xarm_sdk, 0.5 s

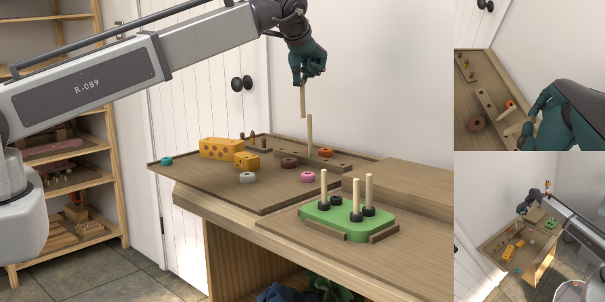R 778 93 227, 1 0 -100, 80 60 1, 0, tips 18 36 104, 19 58 104, 7 33 70, -8 28 65, -17 31 57. Base. Camera 102 -1016 447, 37 89 -27, 91 -40 -6
arm.set_servo_cartesian([778.0, 92.7, 227.4, 179.6, 0.3, 126.5])
arm.set_gripper_position(0)
arm.move_thumb(18.0, 36.1, 104.0)
arm.move_index(18.9, 58.0, 104.1)
arm.move_middle(6.7, 32.8, 70.1)
arm.move_ring(-8.2, 28.4, 64.6)
arm.move_little(-17.0, 30.9, 56.8)
base.move(0.0, 0.0, 0.0)

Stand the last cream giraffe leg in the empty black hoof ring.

arm.set_servo_cartesian([733.7, -35.4, 197.7, 179.7, 0.3, 97.4])
arm.set_gripper_position(3)
arm.move_thumb(18.0, 39.6, 101.5)
arm.move_index(19.6, 51.9, 100.8)
arm.move_middle(6.6, 32.8, 69.7)
arm.move_ring(-8.7, 28.4, 62.8)
arm.move_little(-16.3, 31.0, 57.6)
base.move(-0.1, -0.1, 0.0)
